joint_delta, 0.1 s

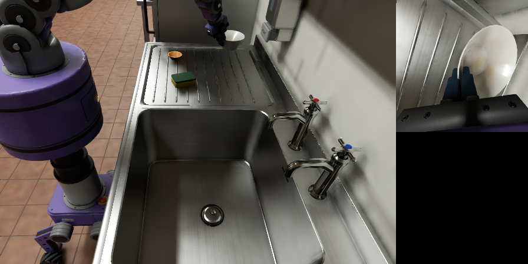R joints -10 24 -18 10 8 12 98, 672 445 985, 39 28 -88, 72 50 48, 7. Torso joints 190. Base. Camera 460 -706 1472, 8 73 -68, 100 -6 5

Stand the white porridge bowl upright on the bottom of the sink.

R520465484534613486450493 B500500500
